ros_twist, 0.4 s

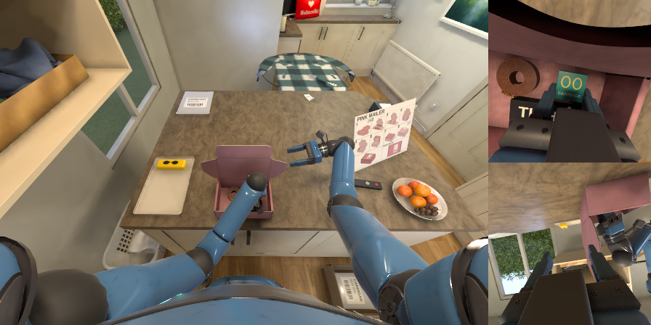R 623 -214 1075, 0 94 -35, -100 0 0, 70. L 503 -44 934, 28 0 -96, 0 -100 0, 50. Base. Head 0 52. Camera 106 0 1686, 62 0 -78, 0 -100 0

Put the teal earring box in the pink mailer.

right_twist: {linear: {x: 0.000, y: 0.000, z: 0.000}, angular: {x: 0.00, y: 0.00, z: 0.00}}
right_gripper: {position: 0.070}
left_twist: {linear: {x: 0.000, y: -0.001, z: -0.009}, angular: {x: 0.00, y: 0.00, z: 0.00}}
left_gripper: {position: 0.065}
cmd_vel: {linear: {x: 0.000, y: 0.000}, angular: {z: 0.000}}
head: {pan: 0.00, tilt: 0.00}
